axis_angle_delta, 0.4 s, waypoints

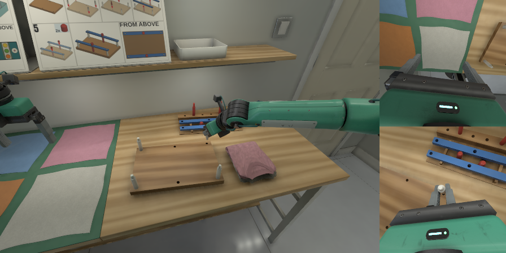R 665 -150 84, 54 31 -78, 50 -87 1, 15. L 528 403 221, 0 0 -100, 1 -100 0, 110. Base. Head -7 38. Camera 141 -10 532, 78 -9 -61, -12 -99 0

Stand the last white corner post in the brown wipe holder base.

right position: -0.6 0.2 -0.4; rotation: 0.00 0.71 0.70 0.8; gripper: 0.1
left position: 0.0 0.0 0.0
